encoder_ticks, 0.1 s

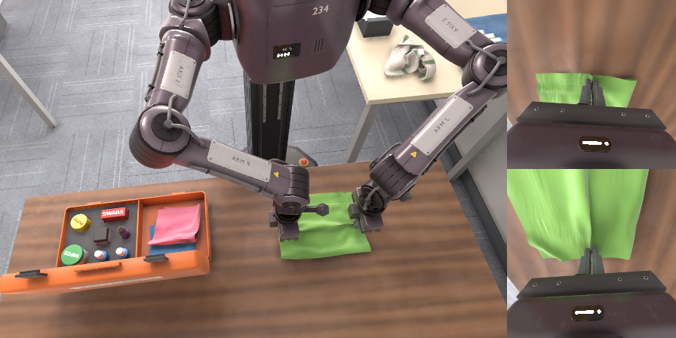R joints 88 26 -120 98 -60 -6 80, 431 -105 16, 0 0 -100, 99 -15 0, 3. L joints 85 24 -115 90 -63 -5 56, 462 104 15, 0 0 -100, 99 -15 0, 2. Torso joints 764. Base. Camera 740 -258 939, -49 11 -86, 25 97 -2
3053,2338,683,3160,1370,1983,2955,3,3013,2326,742,3069,1330,1994,2689,2,764,0,0,2048

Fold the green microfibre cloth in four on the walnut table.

3076,2349,698,3174,1348,1998,2958,5,3032,2336,758,3085,1310,2002,2699,0,764,0,0,2048
